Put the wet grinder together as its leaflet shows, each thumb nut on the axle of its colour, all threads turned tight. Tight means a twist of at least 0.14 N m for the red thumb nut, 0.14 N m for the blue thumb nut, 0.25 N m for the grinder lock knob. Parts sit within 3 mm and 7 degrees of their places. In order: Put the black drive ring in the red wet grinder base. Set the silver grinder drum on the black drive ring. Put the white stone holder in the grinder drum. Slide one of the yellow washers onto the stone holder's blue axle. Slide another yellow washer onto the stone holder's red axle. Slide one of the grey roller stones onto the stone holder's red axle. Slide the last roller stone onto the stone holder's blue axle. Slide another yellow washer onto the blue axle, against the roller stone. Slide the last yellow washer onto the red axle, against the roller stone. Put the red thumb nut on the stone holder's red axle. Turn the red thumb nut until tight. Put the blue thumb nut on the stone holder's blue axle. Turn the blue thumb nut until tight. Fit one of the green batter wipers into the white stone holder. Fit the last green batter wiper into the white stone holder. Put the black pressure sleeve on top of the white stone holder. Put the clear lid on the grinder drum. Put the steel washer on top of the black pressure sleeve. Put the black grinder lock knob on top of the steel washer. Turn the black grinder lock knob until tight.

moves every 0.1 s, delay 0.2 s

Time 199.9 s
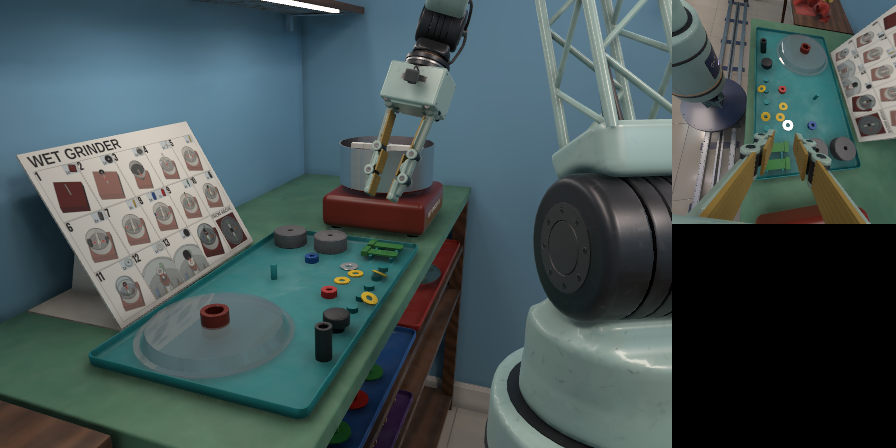C518 R527564503465588468419489558038e565402451

R496529459487517496500
R498525472491512497500
R499519485495506498500
R500511495
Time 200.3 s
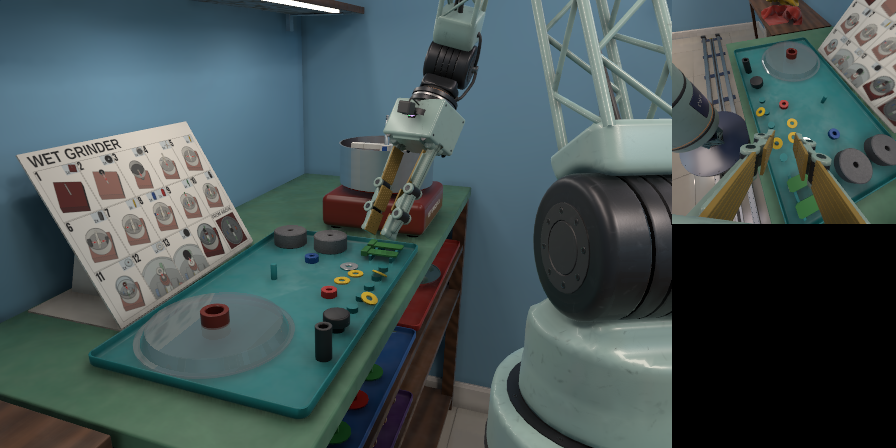C518 R524576485459583462438505579038e565405456

hold
hold
R500500500500500500500
hold
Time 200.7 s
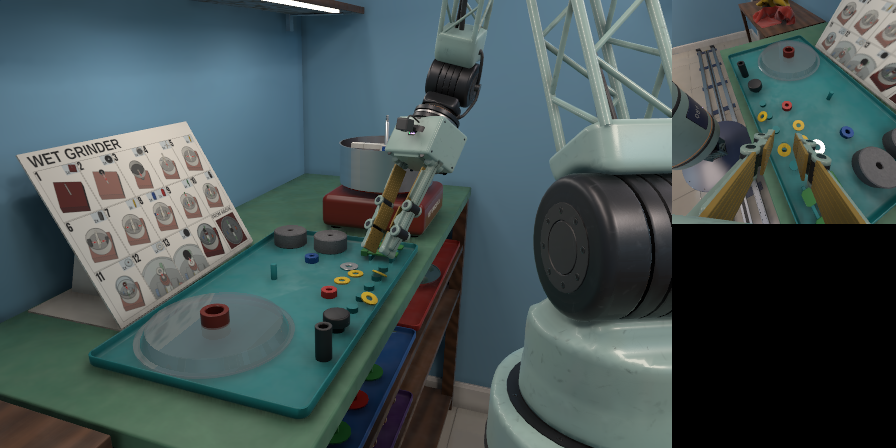C518 R524582481458582461443510582038e565408460

R500502500500501500500
R499507500500504499500
R499513500501506498500
R498517499501506498500
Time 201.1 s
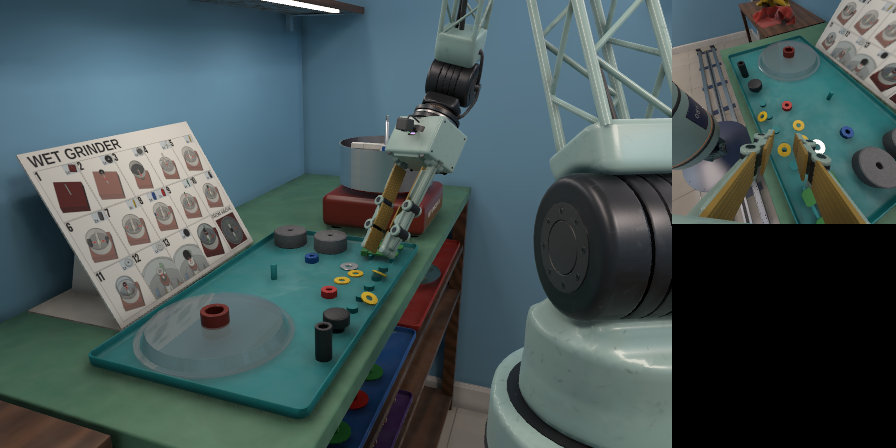C518 R524582481458582461443510582038e565408460

R499518499501504499500
R500518500501502500500
R500513500501501500500
R500507500
